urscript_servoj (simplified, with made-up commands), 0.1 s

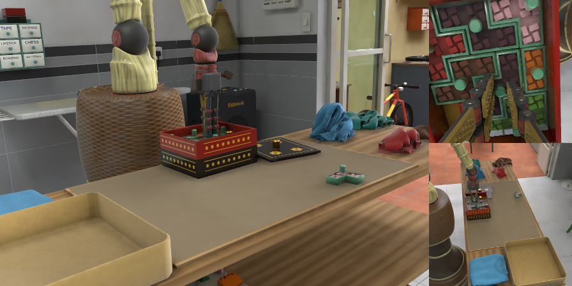R joints 13 -5 48 115 0 22 106, 381 -84 113, 0 0 -100, -87 48 0, 19. Torso joints 273. Base. Camera 1042 -1245 398, -47 85 -24, 88 47 -4
servoj([0.2345, -0.0789, 0.8406, 1.9997, -0.0052, 0.3816, 1.8465])
rq_move(219)
set_torso([0.273])
set_base([0.000, 0.000, 0.0000])

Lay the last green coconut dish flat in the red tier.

servoj([0.2342, -0.1112, 0.8110, 2.0157, -0.0058, 0.4275, 1.8472])
rq_move(203)
